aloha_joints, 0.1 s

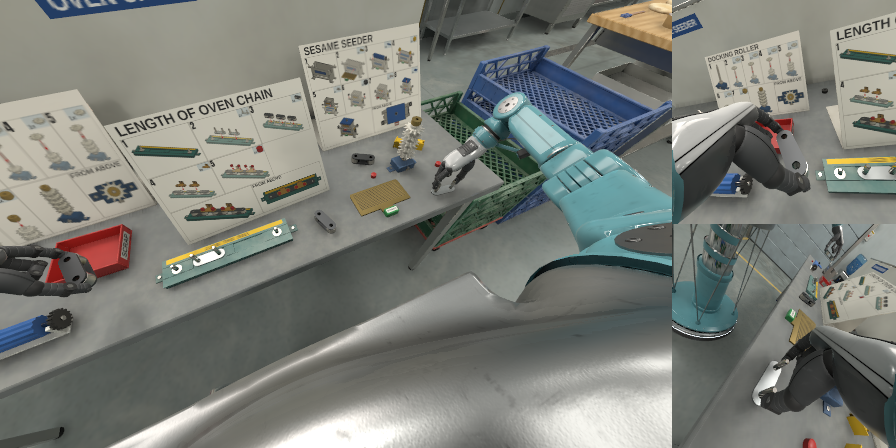R joints 41 58 -23 49 96 -95 -107, 419 -515 31, 0 0 -100, 11 99 0, 37, tips 15 10 125, 15 79 125, 6 44 69. L joints 45 93 -55 133 45 -45 94, 438 341 166, 19 -39 -90, -91 -43 0, 50, tips 15 -2 124, 15 -90 126, 6 -45 63. Torso joints 319. Base. Camera 128 -27 540, 49 -21 -85, -40 -92 0
[0.794, 1.623, -0.951, 2.313, 0.786, -0.784, 1.640, 0.52, 0.015, -0.002, 0.124, 0.015, -0.090, 0.126, 0.006, -0.045, 0.063, 0.711, 1.006, -0.407, 0.860, 1.670, -1.656, -1.869, 0.39, 0.015, 0.010, 0.125, 0.015, 0.079, 0.125, 0.006, 0.044, 0.069, 0.319, 0.000, 0.000, 0.000]

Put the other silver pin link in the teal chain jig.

[0.794, 1.626, -0.951, 2.314, 0.788, -0.783, 1.639, 0.37, 0.015, -0.017, 0.125, 0.016, -0.075, 0.126, 0.006, -0.045, 0.063, 0.705, 1.036, -0.390, 0.917, 1.687, -1.676, -1.823, 0.23, 0.016, 0.023, 0.124, 0.016, 0.066, 0.124, 0.006, 0.044, 0.066, 0.319, 0.000, 0.000, 0.000]
